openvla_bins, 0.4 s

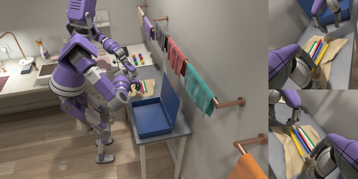R -2 0 1482, 6 76 65, 82 -41 40, 30, tips 15 24 125, 21 69 126, 4 69 125, -12 70 122. L -29 -103 1622, 6 76 65, -84 -32 44, 32, tips 15 -23 124, 21 -70 126, 4 -70 125, -12 -70 122. Base. Camera 1757, -6 -75 -65

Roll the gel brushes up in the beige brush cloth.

113 128 141 127 122 122 79 128 128 128 128 128 128 128 128 128 128 128 128 128 131 134 129 134 133 80 128 128 128 128 127 128 128 128 128 128 128 128 128 128 128
